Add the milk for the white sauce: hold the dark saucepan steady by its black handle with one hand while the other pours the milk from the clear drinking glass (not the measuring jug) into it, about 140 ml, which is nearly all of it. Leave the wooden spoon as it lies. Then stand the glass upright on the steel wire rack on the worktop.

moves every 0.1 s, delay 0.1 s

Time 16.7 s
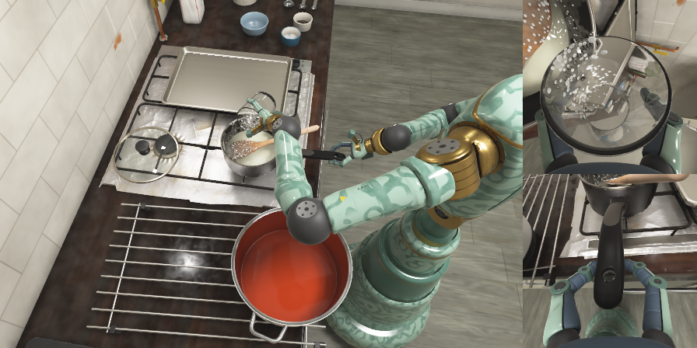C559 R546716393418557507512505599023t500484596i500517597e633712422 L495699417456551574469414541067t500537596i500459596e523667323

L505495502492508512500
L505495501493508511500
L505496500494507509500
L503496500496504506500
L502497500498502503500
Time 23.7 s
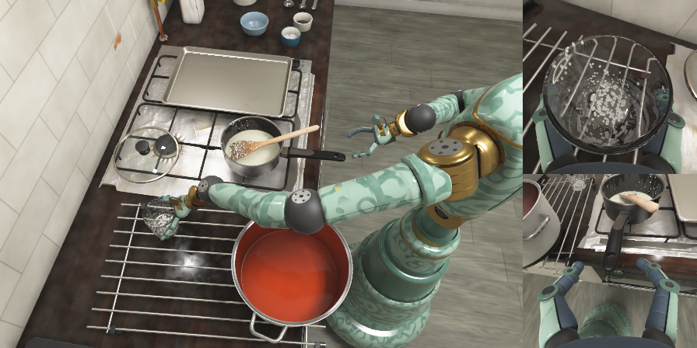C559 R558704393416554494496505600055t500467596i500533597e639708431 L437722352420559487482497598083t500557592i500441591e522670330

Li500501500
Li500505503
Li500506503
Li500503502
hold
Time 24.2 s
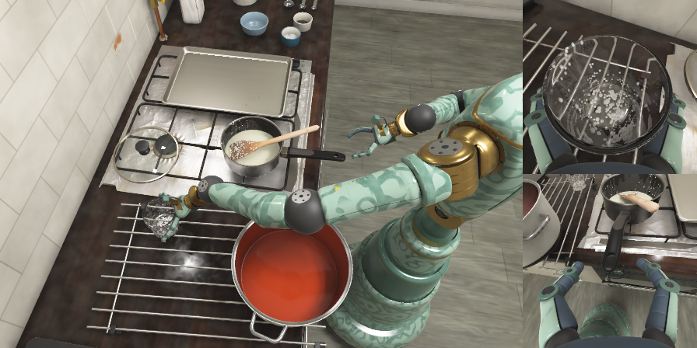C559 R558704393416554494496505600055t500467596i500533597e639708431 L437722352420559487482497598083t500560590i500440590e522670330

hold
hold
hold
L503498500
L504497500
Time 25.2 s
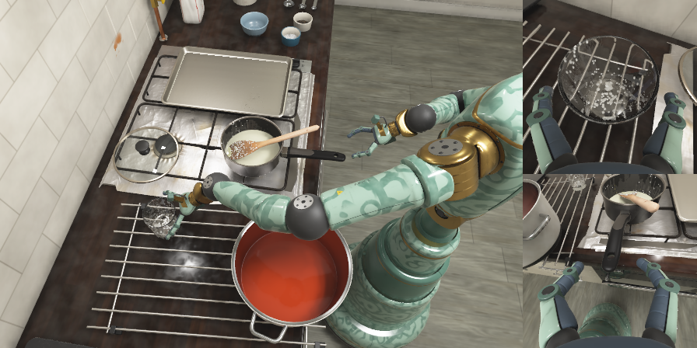C559 R558704393416554494496505600055t500467596i500533597e639708431 L441719352420559487482497598083t500560590i500440590e522668326

L524473503
L524468503
L522466503
L518469503
L513473502
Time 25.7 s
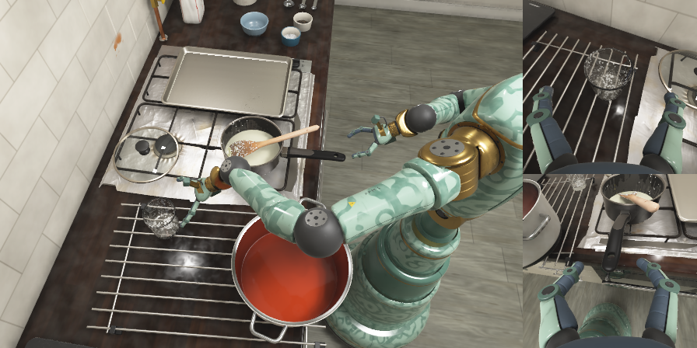C559 R558704393416554494496505600055t500467596i500533597e639708431 L453702354420559487482497598083t500560590i500440590e526658313

L508480501
L505487501
L504493500
hold
hold
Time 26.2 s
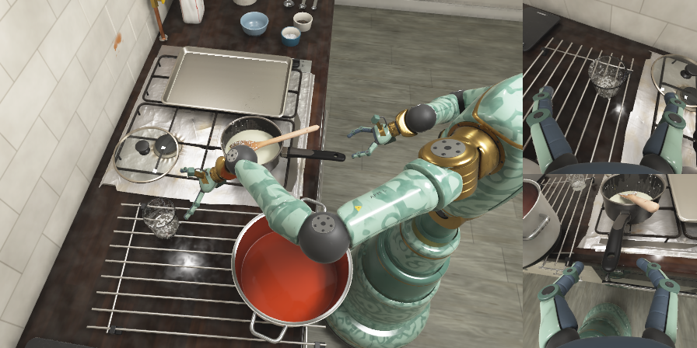C559 R558704394416554494496505600055t500467596i500533597e639708431 L455696354420559487482497598083t500560590i500440590e527657311

L501499500
hold
hold
hold
hold
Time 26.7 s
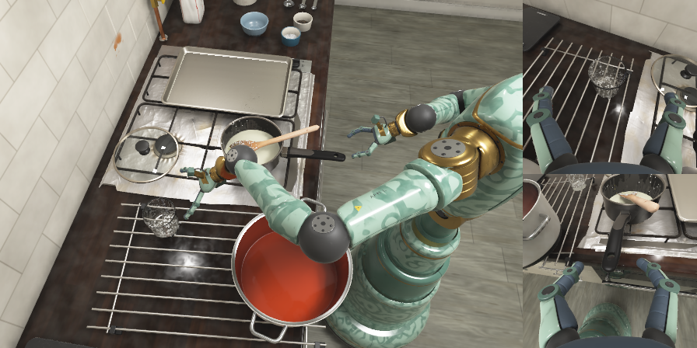C559 R558704393416554494496505600055t500467596i500533597e639708431 L455696355420559487482497598083t500560590i500440590e527657311

hold
hold
hold
hold
hold
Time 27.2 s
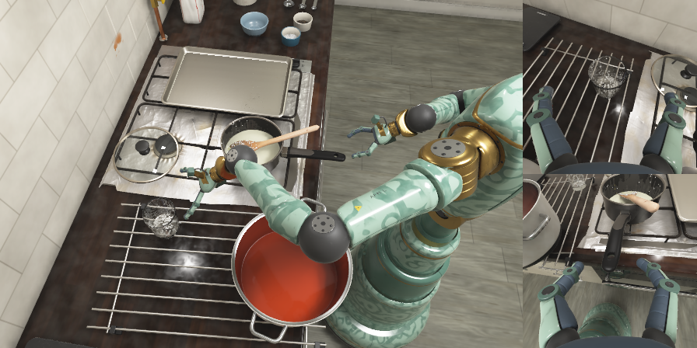C559 R558704393416554494496505600055t500467596i500533597e639708431 L455697354420559487482497598083t500560590i500440590e527657311

hold
hold
hold
hold
hold
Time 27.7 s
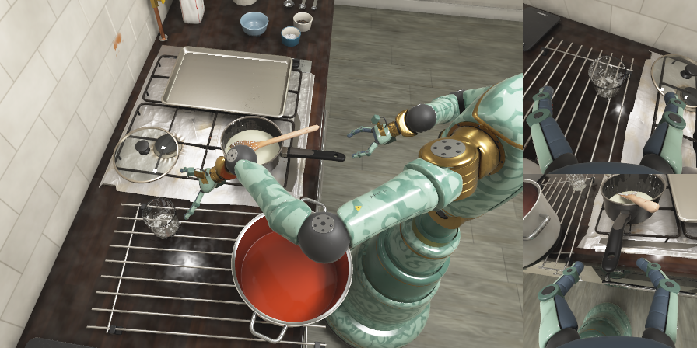C559 R558704393416554494496505600055t500467596i500533597e639708431 L455697354420559487482497598083t500560590i500440590e527657311

hold
hold
hold
hold
hold
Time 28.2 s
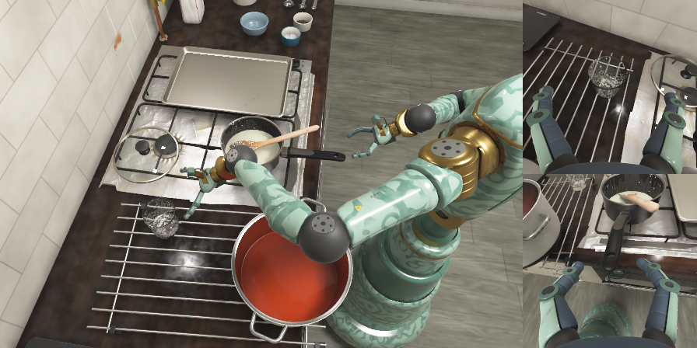C559 R558704393416554494496505600055t500467596i500533597e639708431 L455697354420559487482497598083t500560590i500440590e527657311

hold
hold
hold
hold
hold
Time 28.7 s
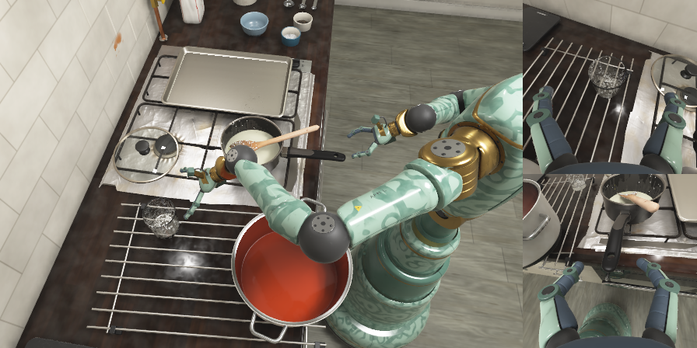C559 R558704393416554494496505600055t500467596i500533597e639708431 L455697354420559487482497598083t500560590i500440590e527657311

done
